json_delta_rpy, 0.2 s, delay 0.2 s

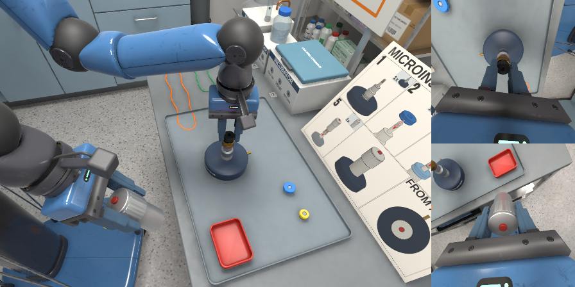R 402 -116 168, 51 1 -86, 2 -100 0, 46. L 572 86 119, 0 -1 -100, -100 1 0, 24. Camera 521 -291 564, 4 62 -79, 100 -1 4

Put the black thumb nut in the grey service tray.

{"right": {"grip": 0.39}, "left": {"position": {"x": -0.2, "y": 0.3, "z": 1.1}, "rotation": {"roll": 0.0, "pitch": -0.2, "yaw": 23.6}, "grip": 0.00}}
